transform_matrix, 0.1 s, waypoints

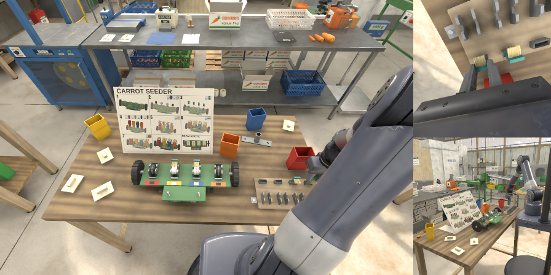R 383 -248 61, 3 1 -100, -1 100 1, 23. Base. Camera 18 155 716, 65 2 -76, 4 -100 0
matrix: -1.000 -0.007 0.026 0.383 -0.007 1.000 0.007 -0.248 -0.026 0.007 -1.000 0.061; gripper: 0.023
base: 0.000 0.000 0.000

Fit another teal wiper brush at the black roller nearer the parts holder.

matrix: -1.000 -0.016 0.027 0.384 -0.016 1.000 0.007 -0.242 -0.027 0.006 -1.000 0.102; gripper: 0.000
base: 0.000 0.000 -0.001
